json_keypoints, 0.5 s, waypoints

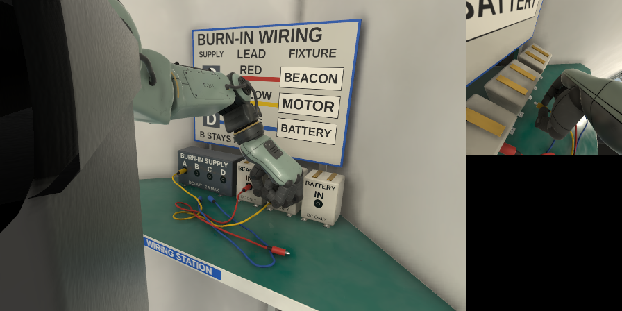R 381 -375 37, 19 -1 -98, -72 -68 -13, 1, tips 23 38 128, 25 62 131, 9 54 75, -14 52 67. Base. Camera -172 -136 327, 93 -24 -28, -24 -97 2
{"arm": {"points": [358.0, -373.8, 154.6, 388.4, -368.0, 38.2, 373.5, -382.0, 35.4], "thumb": [23.3, 38.5, 128.4], "index": [25.1, 62.1, 130.7], "middle": [8.6, 54.3, 75.1], "ring": [-13.7, 52.1, 66.7]}, "base": [0.0, 0.0, 0.000]}

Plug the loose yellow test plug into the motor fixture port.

{"arm": {"points": [372.2, -389.0, 155.2, 402.6, -383.5, 38.8, 388.2, -397.1, 36.2], "thumb": [24.0, 46.8, 125.4], "index": [27.2, 52.1, 123.6], "middle": [8.6, 54.5, 75.7], "ring": [-13.7, 51.6, 66.9]}}
